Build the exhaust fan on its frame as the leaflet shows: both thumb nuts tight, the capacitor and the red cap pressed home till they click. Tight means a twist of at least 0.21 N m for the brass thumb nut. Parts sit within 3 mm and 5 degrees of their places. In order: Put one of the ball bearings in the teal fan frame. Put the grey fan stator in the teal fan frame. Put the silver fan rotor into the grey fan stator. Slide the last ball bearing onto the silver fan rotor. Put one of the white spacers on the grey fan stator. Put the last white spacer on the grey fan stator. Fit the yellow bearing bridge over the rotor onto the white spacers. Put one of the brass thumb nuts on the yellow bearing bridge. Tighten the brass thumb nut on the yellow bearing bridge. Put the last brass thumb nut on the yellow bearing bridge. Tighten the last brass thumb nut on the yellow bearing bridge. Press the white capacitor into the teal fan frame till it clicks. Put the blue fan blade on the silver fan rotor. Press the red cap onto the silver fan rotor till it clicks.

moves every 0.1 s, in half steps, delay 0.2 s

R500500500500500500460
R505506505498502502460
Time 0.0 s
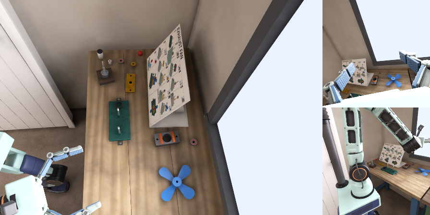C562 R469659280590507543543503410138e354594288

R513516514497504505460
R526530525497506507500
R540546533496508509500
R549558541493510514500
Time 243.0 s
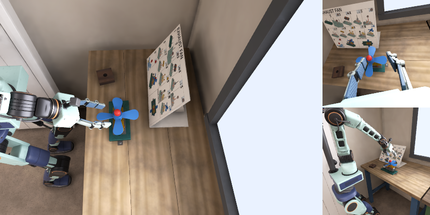C562 R462703343566570526536501407070e340611317

R492488483e483506497
R498496492498500500500e494504499
R500498498e498502500
hold
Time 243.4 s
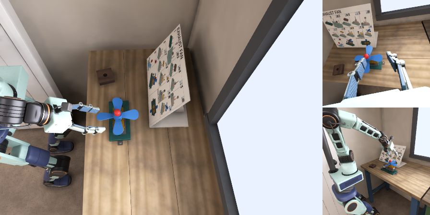C562 R459699337566571526536501407070e333614316

R500500500
hold
hold
hold
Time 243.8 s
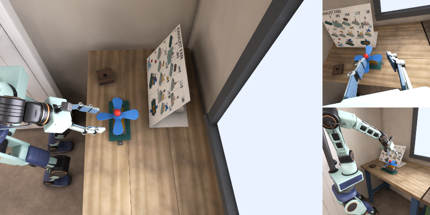C562 R459699337565571525536500407070e332614316

hold
hold
hold
hold
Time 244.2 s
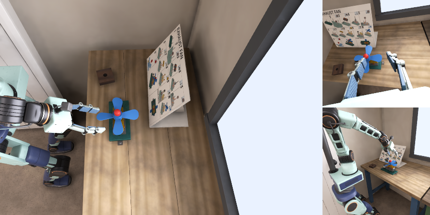C562 R459699337566571525536500407070e332614316

done
